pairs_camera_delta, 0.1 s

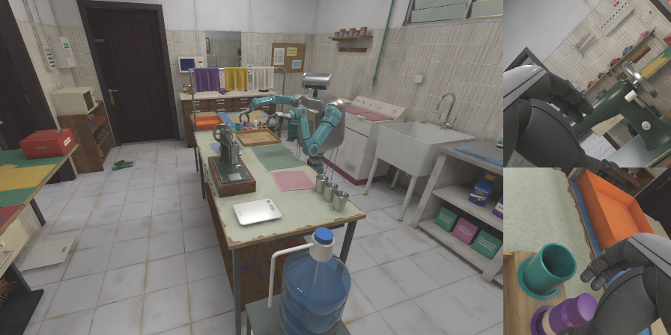R -70 -450 2296, -4 88 47, -90 -23 36, 60, tips 15 10 125, 21 84 126, 4 84 125. L 136 -282 1581, -61 77 17, 72 46 52, 60, tips 15 -10 125, 21 -84 125, 4 -84 125. Base. Camera 1576, 1 -89 -46

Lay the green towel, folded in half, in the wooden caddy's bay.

R: position x=+1 y=-20 z=-14 rotation rx=+0.0 ry=-0.6 rz=-0.5 grip=-1 thumb thumb_x=+0 thumb_y=+1 thumb_z=+0 index index_x=+0 index_y=+0 index_z=+0 middle middle_x=+0 middle_y=+0 middle_z=+1 | L: position x=+0 y=-3 z=+5 rotation rx=+0.6 ry=+3.5 rz=-2.2 grip=+1 thumb thumb_x=+0 thumb_y=+0 thumb_z=+0 index index_x=+0 index_y=+0 index_z=+0 middle middle_x=+0 middle_y=+1 middle_z=+0 | base forward=+0 left=+0 turn_left=+0.0
